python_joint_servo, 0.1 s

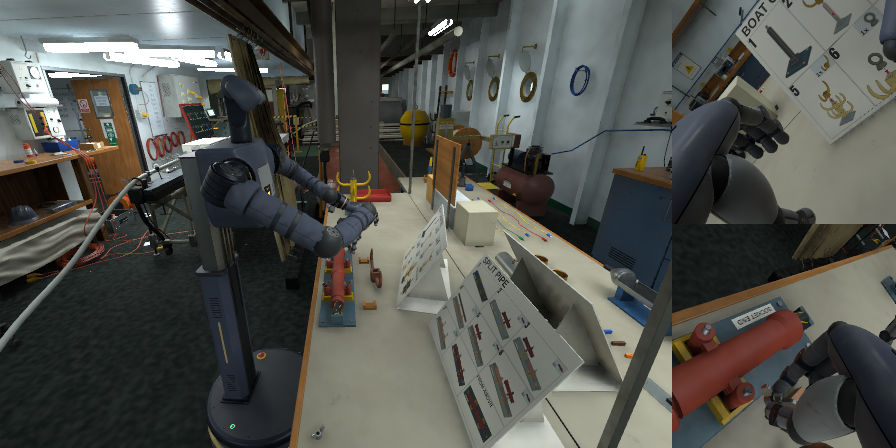R joints 57 3 -79 77 86 -68 -55, 405 147 109, 1 -1 -100, -50 86 -1, 2, tips 15 35 125, 16 59 126, 7 45 63, -10 43 56, -22 42 51. L joints -1 71 -32 128 -6 -46 67, 471 311 153, 40 9 -91, -91 16 -38, 63, tips 15 -8 124, 20 -86 125, 4 -86 125, -12 -87 121, -27 -88 110. Torso joints 788. Base. Camera 469 -1066 708, -10 92 -37, 100 9 -3
right.servo_j([1.003, 0.053, -1.380, 1.345, 1.493, -1.179, -0.966])
right.gripper.move(0.002)
right.move_thumb(0.015, 0.035, 0.125)
right.move_index(0.016, 0.059, 0.126)
right.move_middle(0.007, 0.045, 0.063)
right.move_ring(-0.010, 0.043, 0.056)
right.move_little(-0.022, 0.042, 0.051)
left.servo_j([-0.023, 1.236, -0.559, 2.234, -0.103, -0.803, 1.174])
left.gripper.move(0.063)
left.move_thumb(0.015, -0.008, 0.124)
left.move_index(0.020, -0.086, 0.125)
left.move_middle(0.004, -0.086, 0.125)
left.move_ring(-0.012, -0.087, 0.121)
left.move_little(-0.027, -0.088, 0.110)
torso.move(0.788)
base.move(0.000, 0.000, 0.000)

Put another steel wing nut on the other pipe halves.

right.servo_j([0.987, 0.046, -1.384, 1.318, 1.490, -1.167, -0.996])
right.gripper.move(0.000)
right.move_thumb(0.017, 0.047, 0.121)
right.move_index(0.018, 0.046, 0.122)
right.move_middle(0.007, 0.045, 0.062)
left.servo_j([-0.023, 1.236, -0.559, 2.233, -0.104, -0.801, 1.175])
left.gripper.move(0.064)
left.move_thumb(0.015, -0.007, 0.124)
left.move_middle(0.004, -0.086, 0.126)
left.move_ring(-0.012, -0.087, 0.122)
left.move_little(-0.028, -0.091, 0.108)
